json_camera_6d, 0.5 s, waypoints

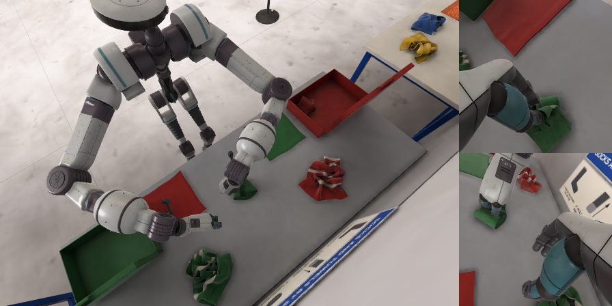R -110 317 972, 7 42 91, 99 -12 -2, 64, tips 21 16 153, 30 100 154, 6 101 154. L 38 166 1109, 48 19 86, 76 -58 -30, 0, tips 22 -48 153, 29 -68 155, 6 -63 154. Base. Camera 1988, -7 -42 -90
{"right": {"position": [-0.110, 0.317, 0.972], "rotation": [-0.100, -0.900, 0.424, 0.993, -0.120, -0.021], "gripper": 0.064, "thumb": [0.021, 0.016, 0.153], "index": [0.030, 0.100, 0.154], "middle": [0.006, 0.101, 0.154]}, "left": {"position": [0.038, 0.166, 1.109], "rotation": [-0.439, -0.797, 0.416, 0.762, -0.575, -0.297], "gripper": 0.000, "thumb": [0.022, -0.048, 0.153], "index": [0.029, -0.068, 0.155], "middle": [0.006, -0.063, 0.154]}, "base": [0.000, 0.000, 0.000]}

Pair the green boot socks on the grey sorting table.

{"right": {"position": [-0.110, 0.317, 0.972], "rotation": [-0.100, -0.900, 0.424, 0.993, -0.120, -0.021], "gripper": 0.065, "thumb": [0.021, 0.015, 0.153], "index": [0.030, 0.100, 0.154], "middle": [0.006, 0.101, 0.154]}, "left": {"position": [0.020, 0.193, 1.128], "rotation": [-0.387, -0.819, 0.423, 0.729, -0.553, -0.404], "gripper": 0.000, "thumb": [0.025, -0.079, 0.139], "index": [0.029, -0.048, 0.146], "middle": [0.007, -0.054, 0.149]}, "base": [0.000, 0.000, 0.000]}
